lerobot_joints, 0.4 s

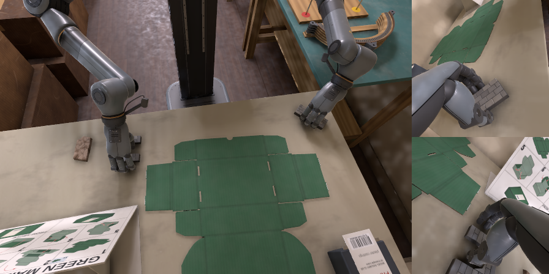R joints 15 63 -43 107 23 -53 63, 564 -316 818, 0 0 -100, 99 -14 0, 56, tips 17 11 124, 27 83 125, 6 83 125, -16 83 121. L joints 5 51 -12 102 73 -63 -39, 521 317 816, -1 0 -100, -61 79 0, 47, tips 18 -14 123, 26 -77 124, 6 -78 124, -15 -77 121. Torso joints 677. Base. Camera 899 -140 1520, -45 9 -89, 19 98 1
{"right_j1.pos": 15.0, "right_j2.pos": 63.4, "right_j3.pos": -42.7, "right_j4.pos": 107.0, "right_j5.pos": 23.2, "right_j6.pos": -52.6, "right_j7.pos": 62.5, "right_grip.pos": 58, "right_thumb_x.pos": 17.0, "right_thumb_y.pos": 10.6, "right_thumb_z.pos": 123.6, "right_index_x.pos": 26.8, "right_index_y.pos": 82.8, "right_index_z.pos": 124.7, "right_middle_x.pos": 5.6, "right_middle_y.pos": 82.7, "right_middle_z.pos": 124.7, "right_ring_x.pos": -15.8, "right_ring_y.pos": 83.2, "right_ring_z.pos": 121.0, "left_j1.pos": 4.6, "left_j2.pos": 50.5, "left_j3.pos": -11.7, "left_j4.pos": 102.1, "left_j5.pos": 72.8, "left_j6.pos": -63.1, "left_j7.pos": -38.7, "left_grip.pos": 49, "left_thumb_x.pos": 17.5, "left_thumb_y.pos": -14.2, "left_thumb_z.pos": 123.3, "left_index_x.pos": 26.3, "left_index_y.pos": -77.4, "left_index_z.pos": 124.4, "left_middle_x.pos": 5.6, "left_middle_y.pos": -77.9, "left_middle_z.pos": 124.1, "left_ring_x.pos": -15.3, "left_ring_y.pos": -77.2, "left_ring_z.pos": 121.0, "t1.pos": 677.1, "forward.pos": 0.0, "left.pos": 0.0, "turn_left.pos": 0.0}

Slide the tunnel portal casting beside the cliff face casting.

{"right_j1.pos": 14.9, "right_j2.pos": 63.5, "right_j3.pos": -42.6, "right_j4.pos": 107.1, "right_j5.pos": 23.2, "right_j6.pos": -52.6, "right_j7.pos": 62.6, "right_grip.pos": 59, "right_thumb_x.pos": 17.1, "right_thumb_y.pos": 10.2, "right_thumb_z.pos": 123.6, "right_index_x.pos": 26.7, "right_index_y.pos": 83.4, "right_index_z.pos": 124.9, "right_middle_x.pos": 5.6, "right_middle_y.pos": 82.6, "right_middle_z.pos": 124.7, "right_ring_x.pos": -16.2, "right_ring_y.pos": 83.6, "right_ring_z.pos": 121.0, "left_j1.pos": 5.0, "left_j2.pos": 53.7, "left_j3.pos": -8.1, "left_j4.pos": 107.2, "left_j5.pos": 75.0, "left_j6.pos": -67.1, "left_j7.pos": -34.4, "left_grip.pos": 61, "left_thumb_x.pos": 16.5, "left_thumb_y.pos": -8.7, "left_thumb_z.pos": 123.3, "left_index_x.pos": 27.2, "left_index_y.pos": -85.1, "left_index_z.pos": 124.5, "left_middle_x.pos": 5.6, "left_middle_y.pos": -83.7, "left_middle_z.pos": 124.0, "left_ring_x.pos": -16.1, "left_ring_y.pos": -83.9, "left_ring_z.pos": 121.0, "t1.pos": 677.0, "forward.pos": 0.0, "left.pos": 0.0, "turn_left.pos": 0.0}
